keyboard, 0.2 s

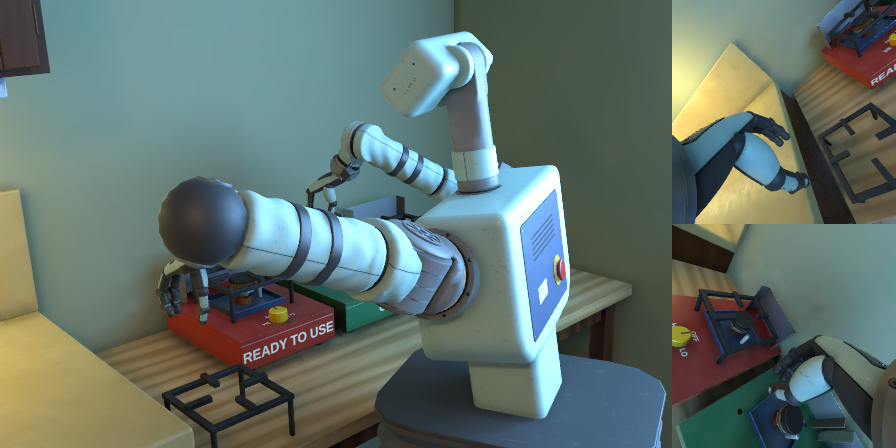R -49 471 1639, 0 100 0, -89 0 45, 10, tips 13 28 104, 20 50 106, 5 50 105. L -249 462 1117, 0 100 0, 80 0 -60, 50, tips 13 -8 104, 20 -71 105, 6 -71 106. Base. Camera 724, -1 28 96, 100 4 0

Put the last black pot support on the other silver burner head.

R> d1 x1 L> d1 r1 x1
